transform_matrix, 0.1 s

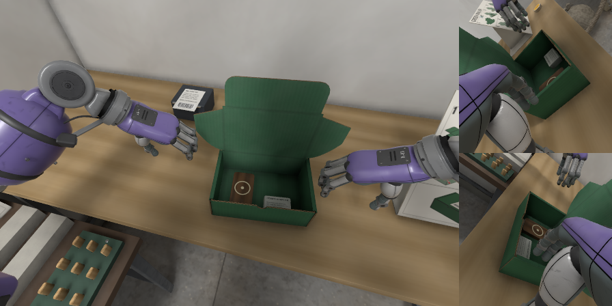R 425 -161 133, 4 0 -100, 11 99 0, 76, tips 15 1 124, 21 92 125, 4 92 125, -12 93 121. L 443 223 138, 24 -2 -97, -14 99 -5, 68, tips 15 -5 124, 21 -88 125, 4 -88 125, -13 -89 121. Base. Camera 169 19 505, 63 16 -76, 24 -97 0
right matrix: -0.993 0.112 0.043 0.425 0.112 0.994 -0.004 -0.161 -0.043 0.001 -0.999 0.133; gripper: 0.076; thumb: 0.015 0.001 0.124; index: 0.021 0.092 0.125; middle: 0.004 0.092 0.125; ring: -0.012 0.093 0.121
left matrix: -0.961 -0.139 0.239 0.443 -0.148 0.989 -0.020 0.223 -0.233 -0.054 -0.971 0.138; gripper: 0.068; thumb: 0.015 -0.005 0.124; index: 0.021 -0.088 0.125; middle: 0.004 -0.088 0.125; ring: -0.013 -0.089 0.121
base: 0.000 0.000 0.000

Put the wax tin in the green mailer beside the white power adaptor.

right matrix: -0.979 0.198 0.053 0.420 0.197 0.980 -0.015 -0.213 -0.054 -0.004 -0.999 0.132; gripper: 0.077; thumb: 0.015 0.000 0.124; middle: 0.004 0.093 0.125
left matrix: -0.961 -0.139 0.239 0.443 -0.148 0.989 -0.018 0.223 -0.234 -0.053 -0.971 0.138; index: 0.021 -0.089 0.125; middle: 0.004 -0.089 0.125
